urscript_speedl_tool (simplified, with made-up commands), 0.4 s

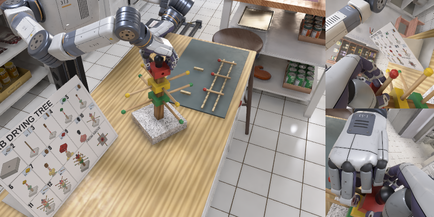R -13 585 804, -5 99 11, 92 0 40, 54, tips 17 13 124, 21 81 125, 5 82 125, -13 84 122, -28 77 109. L -34 597 848, -1 86 -50, 87 26 42, 19, tips 15 -30 124, 23 -64 126, 6 -64 126, -10 -41 64, -22 -40 58. Base. Camera 882, 0 70 71, 100 -1 0

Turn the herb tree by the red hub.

right: speedl(in_tool([0.000, 0.000, 0.000, 0.00, 0.00, 0.00]), a=5)
right: rq_move(151)
right: set_thumb([0.000, 0.000, 0.000])
right: set_index([0.000, 0.000, 0.000])
right: set_middle([0.000, 0.000, 0.000])
right: set_ring([0.000, 0.000, 0.000])
right: set_little([0.000, 0.000, 0.000])
left: speedl(in_tool([0.005, 0.004, -0.051, 0.00, 0.00, 0.00]), a=5)
left: rq_move(204)
left: set_thumb([0.000, 0.000, 0.000])
left: set_index([0.000, 0.000, 0.000])
left: set_middle([0.000, 0.000, 0.000])
left: set_ring([0.000, 0.001, 0.003])
left: set_little([0.000, 0.000, 0.000])
set_base([0.000, 0.000, 0.000])
